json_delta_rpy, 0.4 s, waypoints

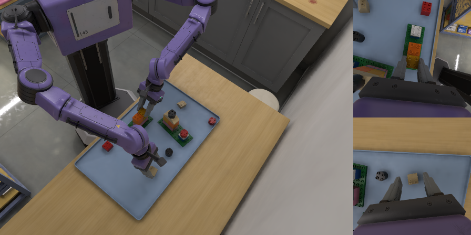R 693 -105 65, 30 18 -94, 50 -87 -1, 56. L 471 -3 81, 12 -43 -89, -96 -27 0, 31. Base. Camera 942 -298 1030, -34 36 -87, 59 80 10

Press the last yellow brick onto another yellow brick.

{"right": {"position": {"x": 0.0, "y": 0.2, "z": -0.2}}, "left": {"position": {"x": 0.1, "y": -0.1, "z": -14.6}, "rotation": {"roll": 0.8, "pitch": 0.2, "yaw": 0.0}, "grip": 0.00}, "base": {"forward": -0.1, "left": 0.0, "turn_left": 0.0}}
